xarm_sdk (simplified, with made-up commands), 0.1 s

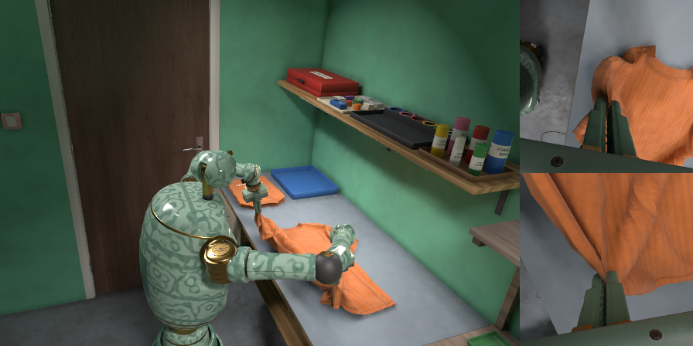R 547 -183 118, 0 -1 -100, 100 1 0, 3. L 414 326 166, 21 0 -98, 98 1 21, 4. Base. Camera -181 -1191 1107, 33 85 -42, 94 -34 5
right.set_servo_cartesian([547.3, -183.0, 118.2, 179.9, 0.3, 90.4])
right.set_gripper_position(26)
left.set_servo_cartesian([413.6, 325.8, 165.5, 167.8, 0.1, 90.5])
left.set_gripper_position(31)
base.move(0.0, 0.0, 0.0)

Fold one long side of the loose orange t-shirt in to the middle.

right.set_servo_cartesian([562.8, -167.7, 108.7, 179.6, 0.3, 90.5])
right.set_gripper_position(38)
left.set_servo_cartesian([413.4, 325.7, 165.7, 167.8, 0.1, 90.5])
left.set_gripper_position(41)
base.move(0.3, 0.0, 0.0)
